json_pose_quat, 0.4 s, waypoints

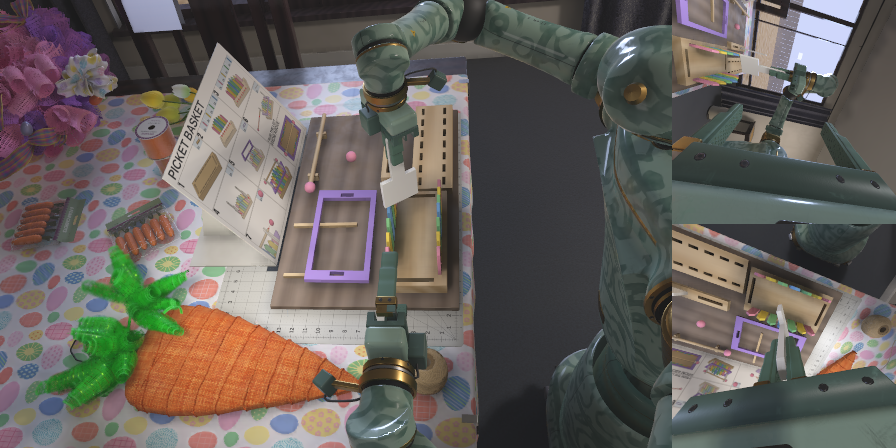R 507 -154 256, 0 -1 -100, -53 85 -1, 8. L 484 159 304, 0 -100 0, 1 0 100, 110. Base. Camera 390 654 1011, 20 -64 -74, -98 -11 -16
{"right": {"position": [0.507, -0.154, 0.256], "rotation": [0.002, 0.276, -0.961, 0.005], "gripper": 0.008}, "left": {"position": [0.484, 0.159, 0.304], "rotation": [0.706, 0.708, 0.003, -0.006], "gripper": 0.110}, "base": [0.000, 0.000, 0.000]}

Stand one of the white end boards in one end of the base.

{"right": {"position": [0.487, -0.059, 0.248], "rotation": [0.001, 0.057, -0.998, 0.002], "gripper": 0.000}, "left": {"position": [0.484, 0.160, 0.304]}}
